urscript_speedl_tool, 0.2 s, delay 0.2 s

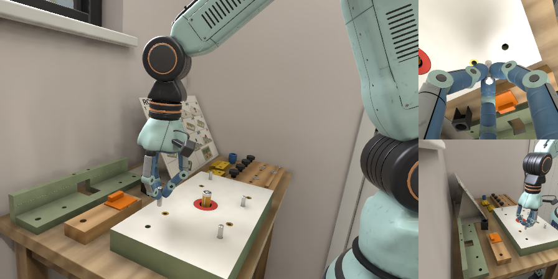R -75 225 463, 0 100 1, -100 0 -9, 4, tips 0 -9 146, 9 5 146, -9 5 146. Base. Camera 312, 2 23 97, 99 -10 0

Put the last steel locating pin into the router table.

speedl(in_tool([0.009, 0.009, 0.031, 0.00, 0.00, 0.00]), a=5)
rq_move(243)
set_thumb([0.000, -0.014, 0.009])
set_index([0.014, 0.009, 0.015])
set_middle([-0.015, 0.010, 0.015])
set_base([0.000, 0.000, 0.00])
